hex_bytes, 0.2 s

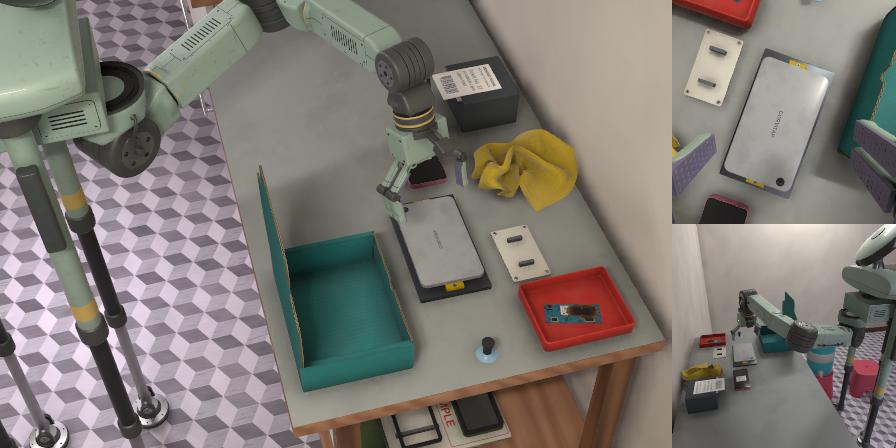R 98 1188 1143, 16 96 -25, -84 0 -54, 120. Base. Camera 1303, -3 73 68, 100 5 0

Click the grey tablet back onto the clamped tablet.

7C388872287692C6AE000800800800
